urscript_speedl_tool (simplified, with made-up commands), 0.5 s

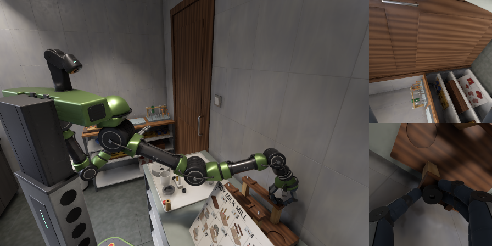R 443 635 625, 0 100 9, -89 -4 45, 27, tips 0 -23 145, 12 20 146, -12 24 146. L -303 614 1257, 66 33 67, -26 94 -20, 126, tips 0 103 127, 12 -102 129, -12 -102 129. Base. Camera 805, 0 36 93, 100 1 0

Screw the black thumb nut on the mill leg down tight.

right: speedl(in_tool([-0.001, 0.001, -0.002, 0.02, 0.04, 0.00]), a=5)
right: rq_move(192)
right: set_thumb([0.000, 0.000, 0.000])
right: set_index([0.000, 0.003, 0.000])
right: set_middle([0.000, -0.005, 0.001])
left: speedl(in_tool([0.000, 0.000, 0.000, 0.00, 0.00, 0.00]), a=5)
left: rq_move(0)
left: set_thumb([0.000, 0.000, 0.000])
left: set_index([0.000, 0.000, 0.000])
left: set_middle([0.000, 0.000, 0.000])
set_base([0.000, 0.000, 0.000])
